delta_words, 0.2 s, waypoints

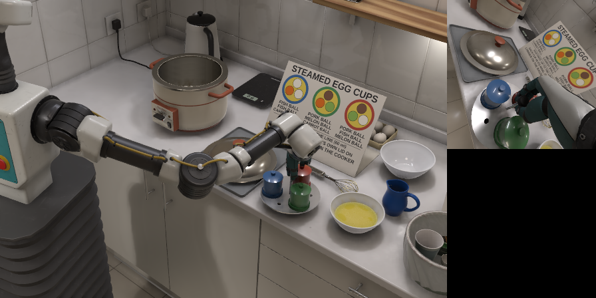R 213 1123 1408, 0 100 0, 4 0 100, 1, tips 14 38 123, 24 57 125, 5 50 124, -10 43 56, -22 41 51. Base. Camera 1236, 0 59 81, 100 0 0

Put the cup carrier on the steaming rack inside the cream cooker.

R left 6 up 17 away 14 tipaway 0 close 1t503516494i498490497m500496497r500499500l500500500 B500500500
